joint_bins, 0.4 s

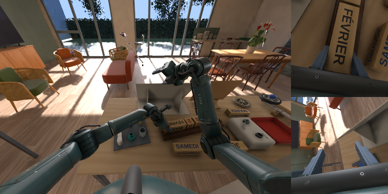R joints 43 13 -10 111 -144 90 53, 578 -130 352, 73 45 -52, -6 -71 -70, 73. L joints 56 -4 -74 64 -114 57 -23, 474 -188 64, 7 -58 -81, -99 -14 2, 48. Torso joints 423. Base. Camera 115 -8 584, 79 -8 -61, -10 -99 0

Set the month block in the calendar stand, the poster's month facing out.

128 128 128 128 128 128 128 168 125 131 129 129 129 123 125 87 128 128 128 128
